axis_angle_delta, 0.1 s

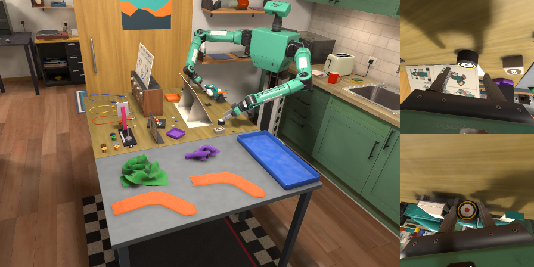R 499 -331 46, -45 46 -77, -38 -88 -30, 45. L 773 127 62, 42 -63 -65, 84 54 1, 71. Base. Camera 2180 1169 954, -64 -57 -51, -69 72 6

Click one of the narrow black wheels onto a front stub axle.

right position: -1.4 0.7 -0.1; rotation: 0.31 0.88 0.37 1.4; gripper: 3.5
left position: -0.2 0.1 0.2; rotation: -0.41 -0.89 0.20 0.2
base: 0.0 0.0 0.0
